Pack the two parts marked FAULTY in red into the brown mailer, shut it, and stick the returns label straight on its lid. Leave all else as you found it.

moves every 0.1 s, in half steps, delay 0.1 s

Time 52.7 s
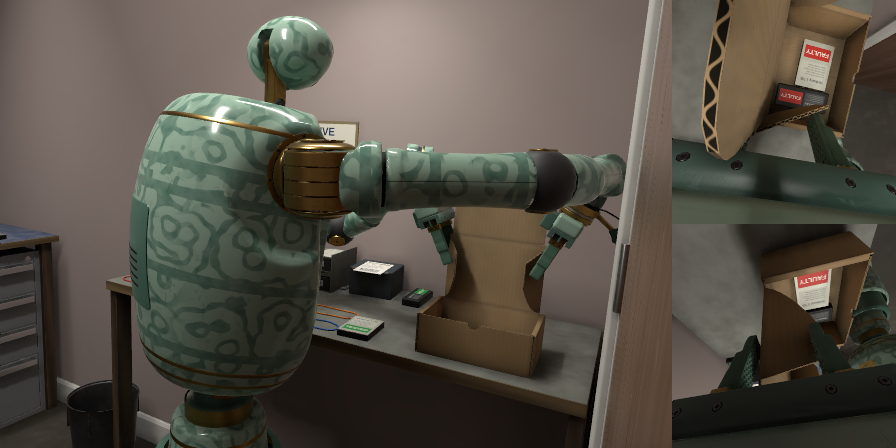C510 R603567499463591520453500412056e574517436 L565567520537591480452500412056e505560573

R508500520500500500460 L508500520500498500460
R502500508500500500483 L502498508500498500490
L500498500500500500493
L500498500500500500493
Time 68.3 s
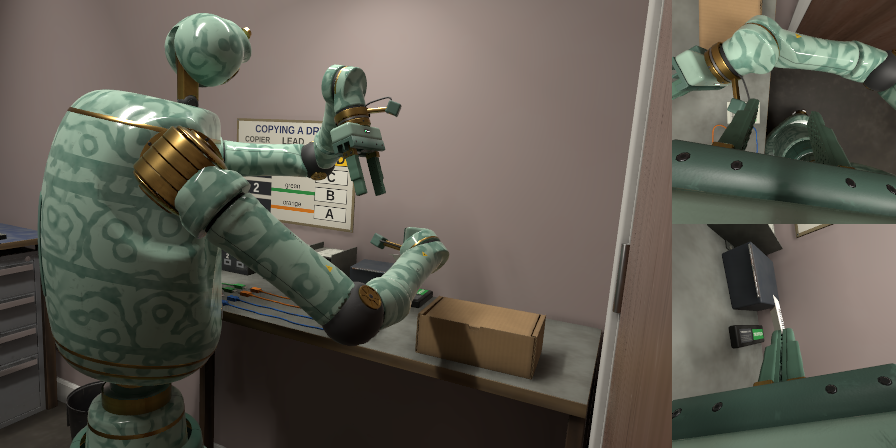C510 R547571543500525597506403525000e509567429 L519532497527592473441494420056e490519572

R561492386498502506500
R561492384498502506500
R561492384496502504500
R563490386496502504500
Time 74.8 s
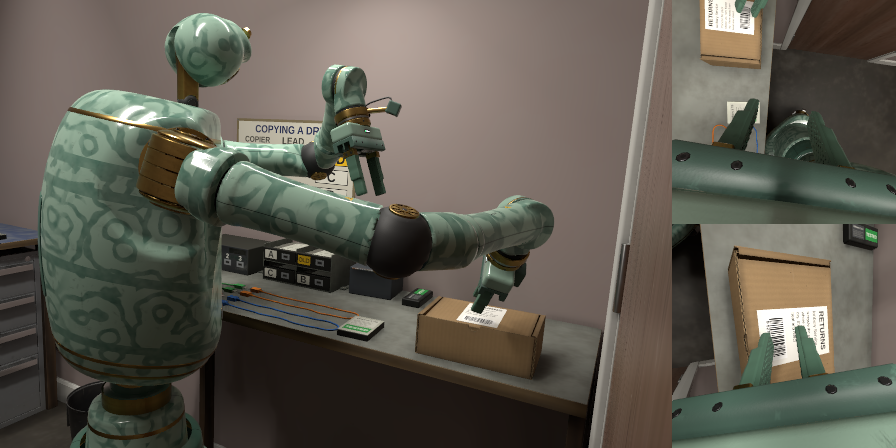C510 R572580490492581558524445580026e520538413 L519532497527592473441494420056e490519572

R502522516508488472500
R500524508504494484500
R498522502
R500512500500500500500
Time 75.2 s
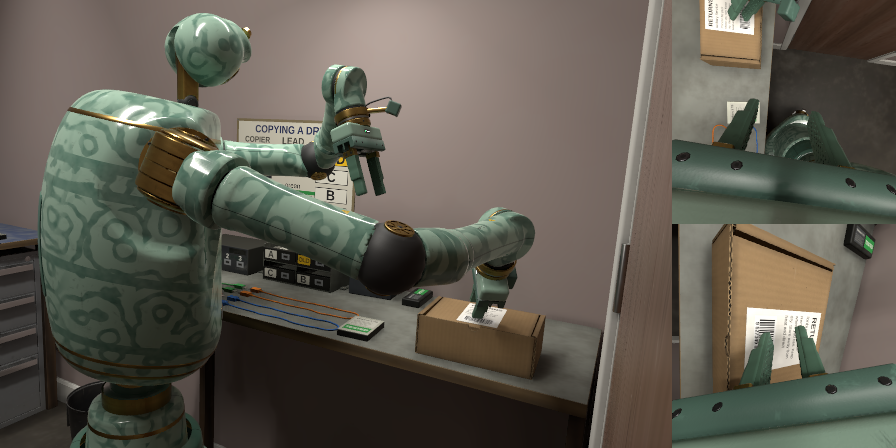C510 R573585493503579562504438579026e518543411 L519532497527592473441494420056e490519572

R498506500
R502496504
R506484512
R518482538
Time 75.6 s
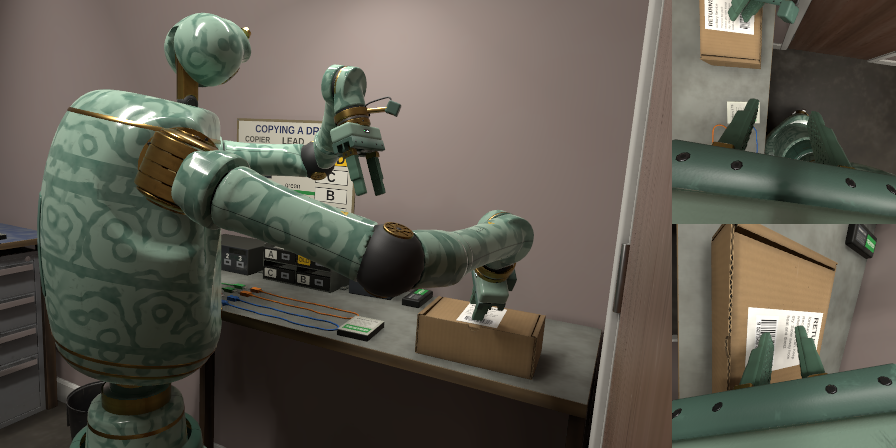C510 R573585494503579562504438579026e518543411 L519532497527592473441494420056e490519572

R526492556
R518510542
R506520514
hold
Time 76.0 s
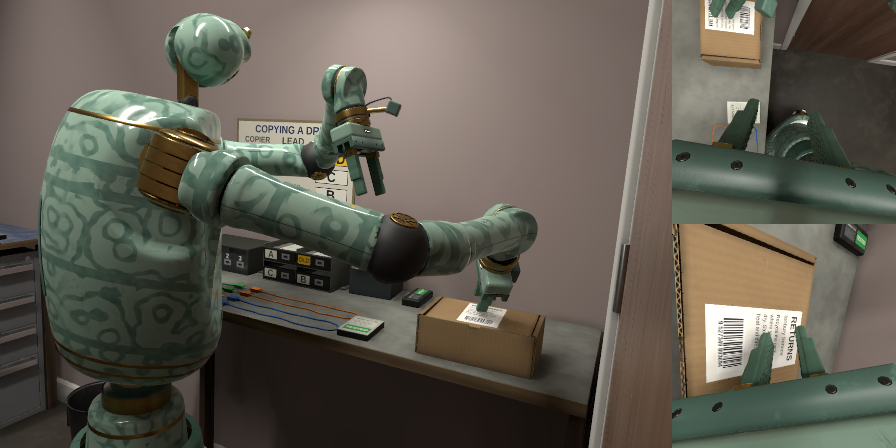C510 R577584502503579562504438579026e521541421 L519532498527592473441494420056e490519572

hold
R500494502
R506484512
R518482536
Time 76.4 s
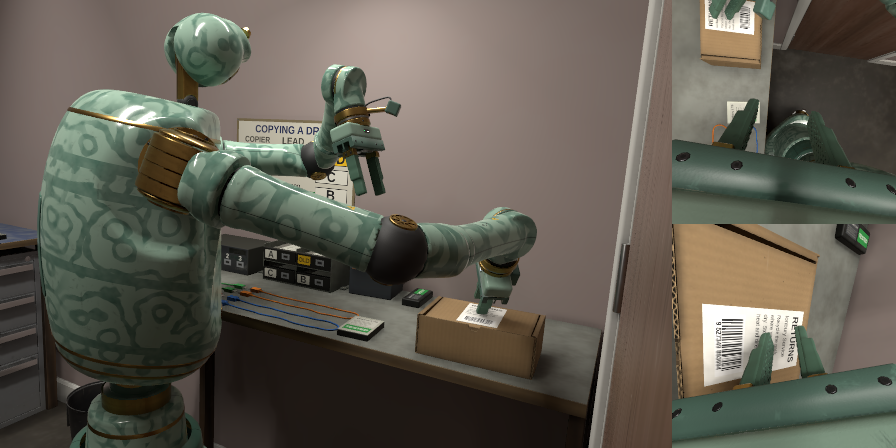C510 R578585502503579562504438579026e521542422 L519532497527592473441494420056e490519572

R526492554
R518508542
R506520514
R500516496
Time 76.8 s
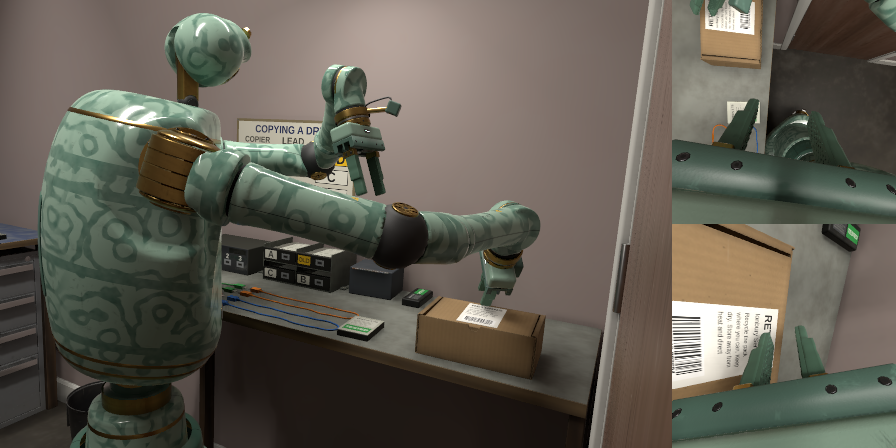C510 R582583511502579562504438579026e523539433 L519532498527592473441494420056e490519572

hold
hold
hold
hold
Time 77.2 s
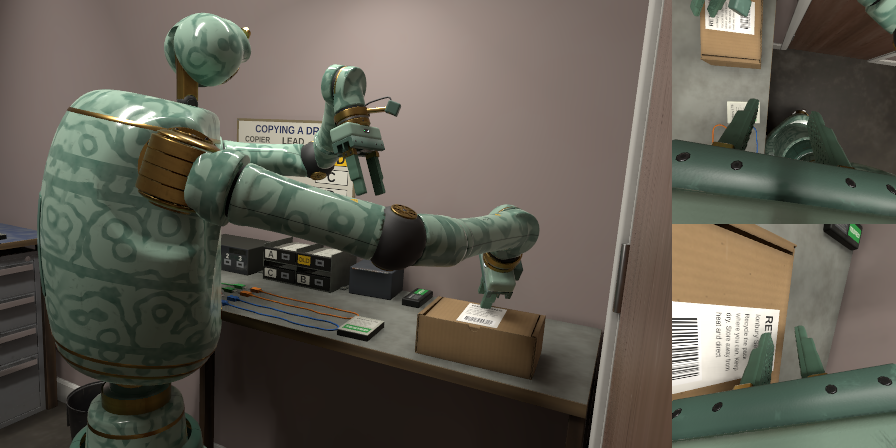C510 R582585511503578562504438578026e523540433 L519532497527592473441494420056e490519572

R496498498
R492488496
R482472490500500500500
R470454484
R448450472
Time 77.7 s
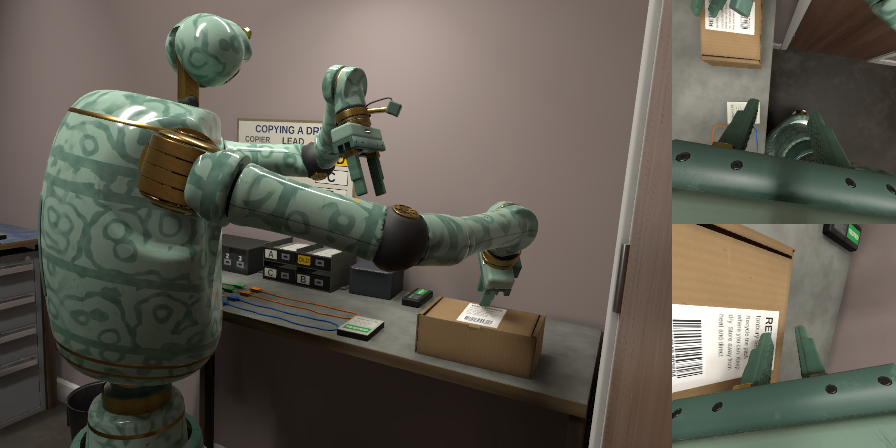C510 R580581509503579562504438578026e523538427 L519532497527592473441494420056e490519572

R430450463
R418452455
R412452453
R412456453502498502500
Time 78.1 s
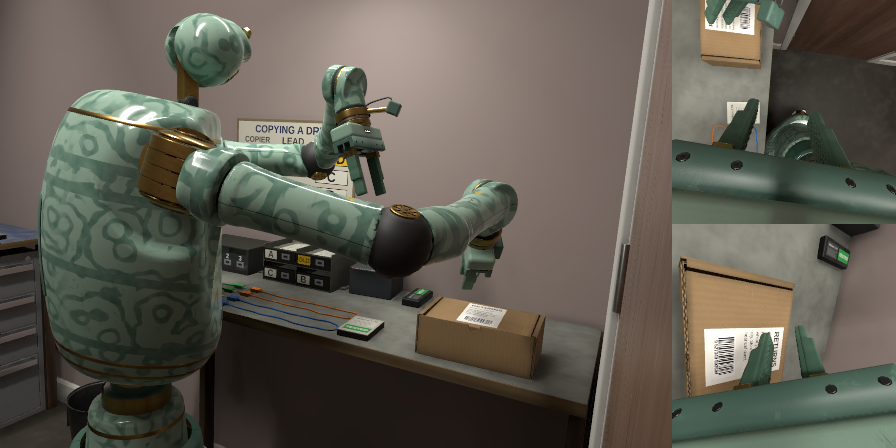C510 R567572503504578562504438578026e520537413 L519532497527592473441494420056e490519572

R420460457
R438468466
R458478478
R478490490
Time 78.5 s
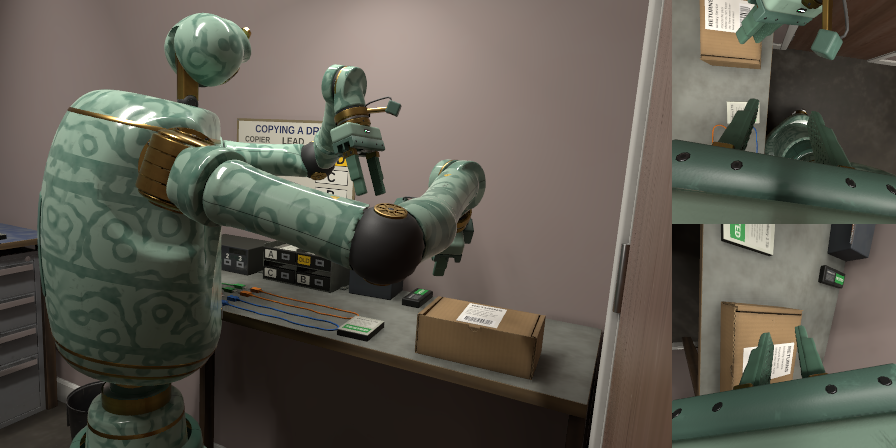C510 R552564494504578563503437578026e515535398 L519532497527592473441494420056e490519572

R492496496
hold
hold
hold
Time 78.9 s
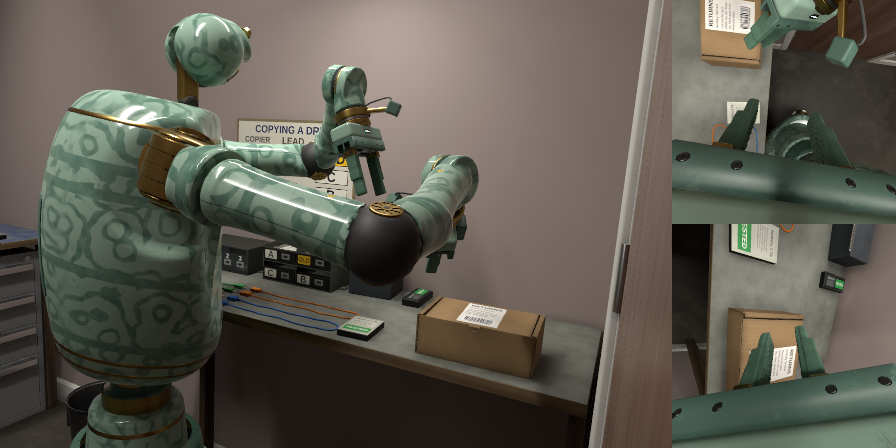C510 R549563493504578562504437578026e514535396 L519532497527592473441494420056e490519572

hold
hold
hold
hold
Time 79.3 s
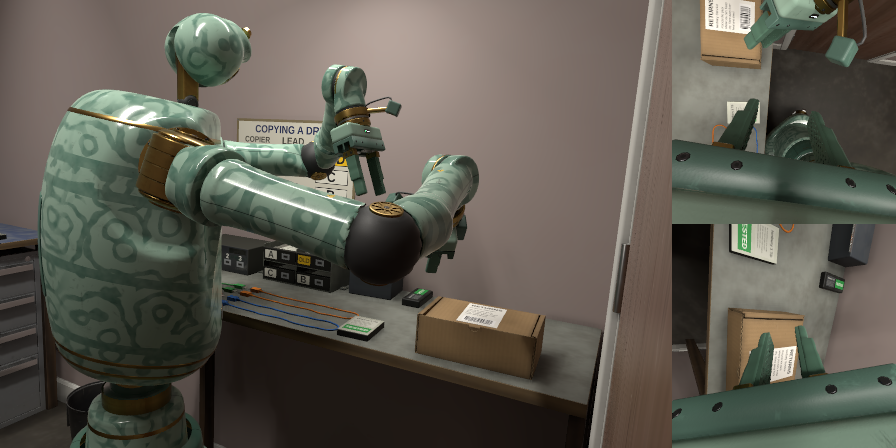C510 R549563493503578562504437578026e514535396 L519532497527592473441494420056e490519572

hold
hold
hold
hold
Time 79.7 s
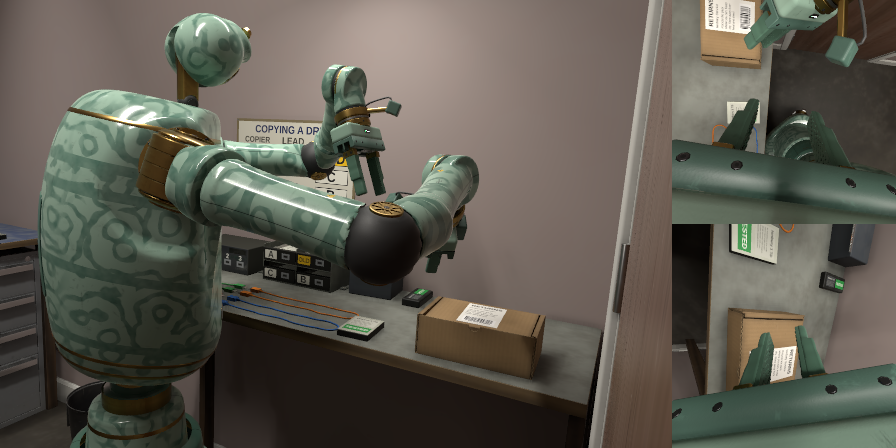C510 R549562493503578563504437578026e514535396 L519532497527592473441494420056e490519572

done
